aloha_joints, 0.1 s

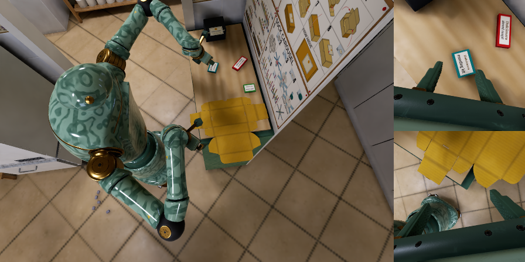R joints 97 49 -63 133 -127 111 2, 429 -137 135, 25 28 -93, 71 -71 -2, 110. L joints 129 50 -115 115 -141 104 70, 555 304 98, 39 35 -85, 63 -78 -3, 62. Torso joints 224. Base. Camera 469 -402 911, -2 35 -93, 99 -12 -7
[2.248, 0.872, -2.013, 2.004, -2.461, 1.820, 1.217, 0.57, 1.691, 0.861, -1.100, 2.329, -2.211, 1.939, 0.035, 1.00, 0.224, 0.000, 0.000, 0.000]

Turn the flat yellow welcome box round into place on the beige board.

[2.305, 1.028, -1.992, 2.157, -2.400, 1.686, 0.936, 0.57, 1.747, 0.570, -1.254, 2.289, -2.499, 2.104, 0.534, 1.00, 0.224, 0.000, 0.000, 0.000]
